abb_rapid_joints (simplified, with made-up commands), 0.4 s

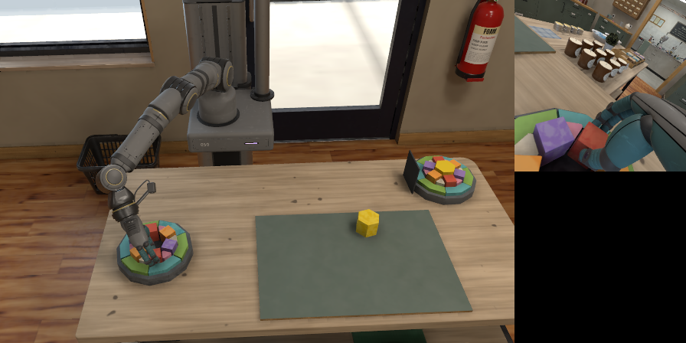R joints 18 68 -18 42 63 58 -59, 666 -142 55, 0 29 -96, 97 23 7, 26, tips 13 19 104, 20 58 106, 6 58 106. Torso joints 560. Base. Camera 1418 105 974, -75 2 -66, 3 100 -1
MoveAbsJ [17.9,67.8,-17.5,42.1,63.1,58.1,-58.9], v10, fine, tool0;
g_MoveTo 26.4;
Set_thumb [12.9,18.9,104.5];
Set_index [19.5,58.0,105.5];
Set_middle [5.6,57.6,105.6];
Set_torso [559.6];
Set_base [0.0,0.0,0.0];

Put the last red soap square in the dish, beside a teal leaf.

MoveAbsJ [18.0,68.8,-17.6,40.5,62.9,58.3,-58.2], v20, fine, tool0;
g_MoveTo 11.4;
Set_thumb [12.8,26.6,103.5];
Set_index [19.5,53.7,104.5];
Set_middle [4.7,53.4,104.5];
Set_base [0.0,-0.1,0.0];
